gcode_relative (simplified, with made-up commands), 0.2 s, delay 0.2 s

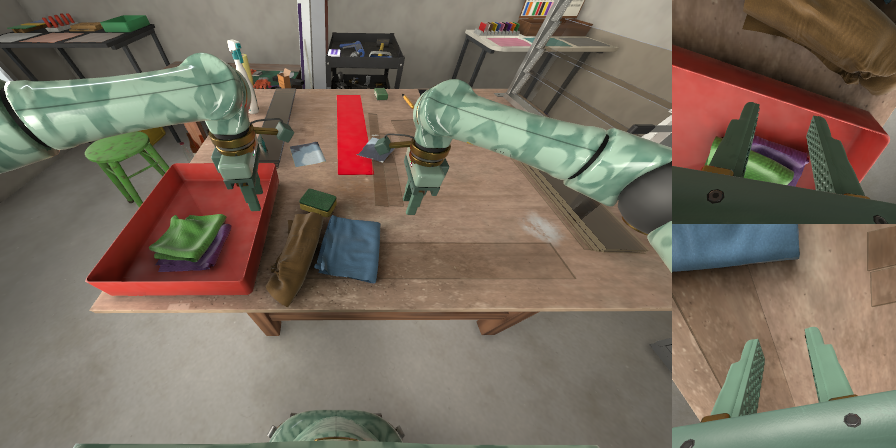R 561 -170 121, 0 0 -100, 100 -4 0, 34. L 540 171 158, 1 1 -100, -99 -11 -1, 40. Base. Head 0 50. Camera 183 0 495, 64 0 -77, 0 -100 0

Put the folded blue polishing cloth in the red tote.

T1 G91 G1 X1.8 Y4.7 Z-1.5 A0.2 B-0.3 C7.4 S36.4
T2 G91 G1 X-8.3 Y-20.4 Z-3.9 A0.2 B-0.1 C6.7 S39.8
